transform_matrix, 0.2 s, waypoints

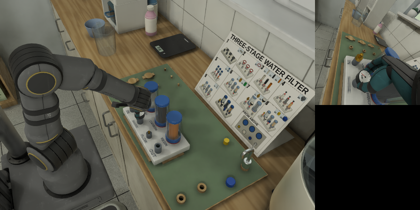R 369 121 98, -11 8 -99, 64 77 -1, 32, tips 13 17 104, 18 61 105, 3 62 105. Base. Camera 133 -490 822, 32 61 -72, 89 -46 -1
matrix: -0.764 0.637 -0.107 0.369 0.631 0.771 0.082 0.121 0.135 -0.005 -0.991 0.098; gripper: 0.032; thumb: 0.013 0.017 0.104; index: 0.018 0.061 0.105; middle: 0.003 0.062 0.105
base: 0.000 0.000 0.000

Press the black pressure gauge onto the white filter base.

matrix: -0.770 0.630 -0.101 0.369 0.624 0.777 0.085 0.121 0.132 0.003 -0.991 0.099; gripper: 0.048; thumb: 0.013 0.006 0.105; index: 0.019 0.071 0.105; middle: 0.003 0.071 0.106
base: 0.000 -0.001 0.000
